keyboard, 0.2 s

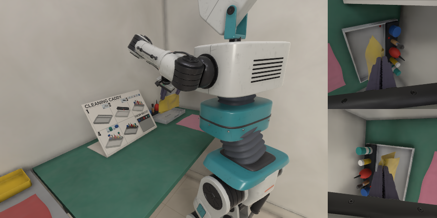R 100 289 1282, -37 87 33, 68 49 -55, 2. L -23 290 1133, -18 81 56, -78 -47 42, 2. Base. Camera 480, -1 32 95, 100 5 0

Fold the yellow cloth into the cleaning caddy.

R> a4 f3 w12 i1 q3 j1 x1 L> d5 f4 w6 i1 q4 j1 z2
